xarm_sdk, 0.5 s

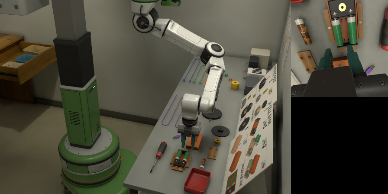R 625 -339 64, 1 -1 -100, -100 4 -1, 33. Base. Camera 774 -1530 1008, -24 83 -50, 96 28 -1
arm.set_servo_cartesian([625.3, -339.2, 63.9, -179.6, -0.6, -92.5])
arm.set_gripper_position(301)
base.move(0.0, 0.0, 0.0)

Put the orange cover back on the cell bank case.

arm.set_servo_cartesian([639.0, -243.0, 68.3, -179.9, -0.4, -92.5])
arm.set_gripper_position(708)
base.move(0.0, -0.2, 0.0)
